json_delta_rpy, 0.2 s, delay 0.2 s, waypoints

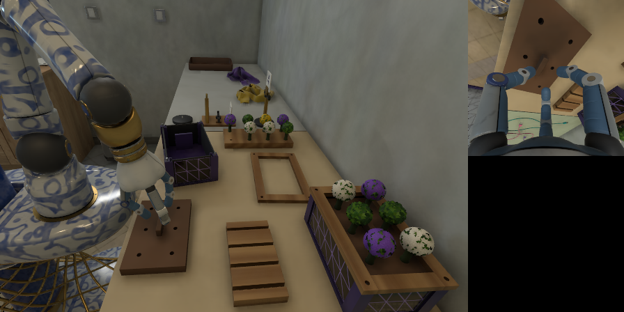R 360 -173 877, 21 0 -98, 98 -1 21, 40, tips 0 -28 147, 24 14 147, -25 14 147. Base. Camera 469 -571 1269, 10 84 -54, 99 -9 4

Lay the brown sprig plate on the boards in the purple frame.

{"arm": {"position": {"x": 1.2, "y": 0.1, "z": -16.1}, "rotation": {"roll": 0.5, "pitch": 0.4, "yaw": 0.4}, "grip": 0.17, "thumb": {"thumb_x": 0.0, "thumb_y": 8.8, "thumb_z": 0.0}, "index": {"index_x": -6.9, "index_y": -4.1, "index_z": 0.0}, "middle": {"middle_x": 8.6, "middle_y": -5.1, "middle_z": 0.0}}, "base": {"forward": 0.2, "left": 0.0, "turn_left": 0.0}}
